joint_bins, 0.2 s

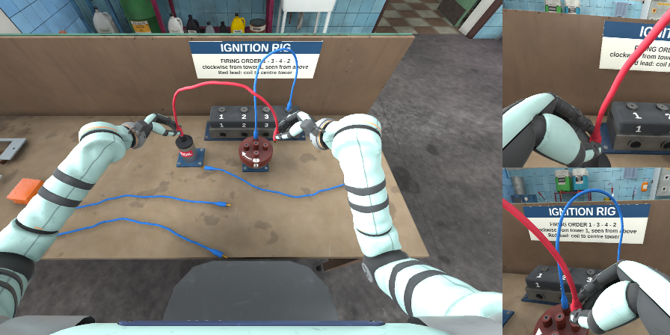R joints 23 13 -11 126 55 -98 89, 471 -71 199, 13 71 -69, 98 -18 0, 7, tips 12 29 104, 18 50 106, 3 48 105. L joints 19 46 -14 111 58 -57 85, 531 221 147, 26 -70 -66, -94 -33 -2, 6, tips 12 -29 104, 18 -49 106, 3 -48 105. Torso joints 272. Base. Head 0 52. Camera 115 1 586, 54 0 -84, 0 -100 0

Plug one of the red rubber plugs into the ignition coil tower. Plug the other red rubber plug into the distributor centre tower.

128 128 128 127 128 128 128 0 128 128 128 128 128 128 128 128 128 127 126 127 126 124 131 125 0 128 128 128 128 128 128 128 128 128 128 128 128 128 128 128
